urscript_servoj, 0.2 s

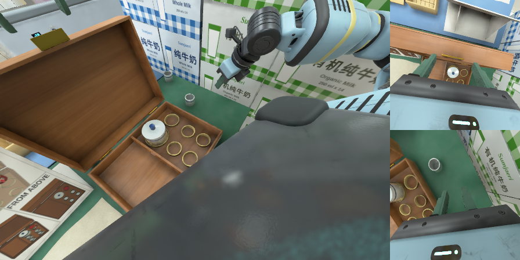R joints -27 98 59 130 77 -71 46, 461 -371 162, 41 2 -91, 6 -100 0, 32. L joints 155 0 -98 57 103 -97 74, 599 10 403, 32 12 -94, 34 -94 0, 85. Torso joints 354. Base. Head -36 58. Camera 188 -41 490, 42 -31 -85, -59 -80 0
servoj([-0.4703, 1.7111, 1.0298, 2.2606, 1.3411, -1.2348, 0.8030]) # right
rq_move(182) # right
servoj([2.7004, 0.0050, -1.7089, 0.9928, 1.7959, -1.6959, 1.2984]) # left
rq_move(58) # left
set_torso([0.354])
set_base([0.000, 0.000, 0.0000])
set_head([-0.6362, 1.0152])

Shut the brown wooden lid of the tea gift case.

servoj([2.7003, 0.0054, -1.7085, 0.9930, 1.7952, -1.6940, 1.2964]) # left
set_base([0.000, 0.000, 0.0001])
